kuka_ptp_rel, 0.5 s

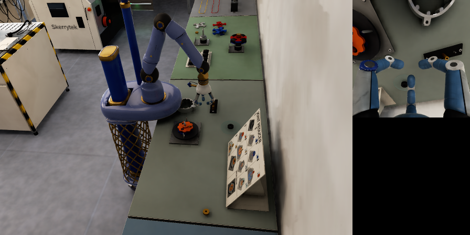R joints -7 15 -13 133 5 34 -52, 381 -31 111, -1 -1 -100, 74 67 -2, 34, tips 0 -25 132, 22 13 133, -22 13 132. Torso joints 586. Base. Camera 550 -1479 1249, -18 74 -65, 98 16 -9

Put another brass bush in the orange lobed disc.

PTP_REL {A1 -11.88, A2 9.67, A3 2.26, A4 -8.70, A5 2.35, A6 -0.82, A7 23.41}
GRIP(34.2)
